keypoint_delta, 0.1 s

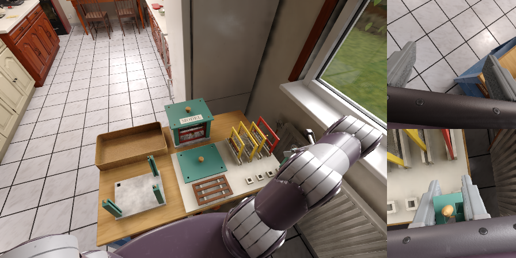R 481 724 468, -17 84 52, 95 0 31, 30. L -475 647 -22, -61 73 31, 45 0 89, 94. Base. Camera 1679, 0 75 66, 100 0 0

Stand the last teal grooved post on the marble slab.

R498455500519501505481500493 L499500500501500500501500500 B500500500
